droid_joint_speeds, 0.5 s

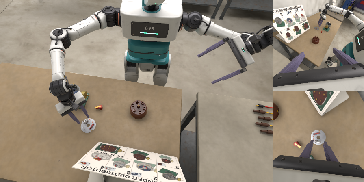R joints 95 46 -95 68 -82 80 -22, 602 -319 70, 14 13 -98, 69 -73 0, 46. L joints 52 73 -8 104 -53 99 -8, 385 284 310, 18 -74 -65, -80 -49 34, 128. Torso joints 380. Camera 883 10 903, -50 -6 -86, -11 99 0

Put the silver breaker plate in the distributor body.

[-0.05, -0.01, 0.00, -0.02, -0.02, -0.06, 0.02, 0.64, 0.00, 0.00, 0.00, 0.00, 0.00, 0.00, 0.00, 0.00, 0.000]
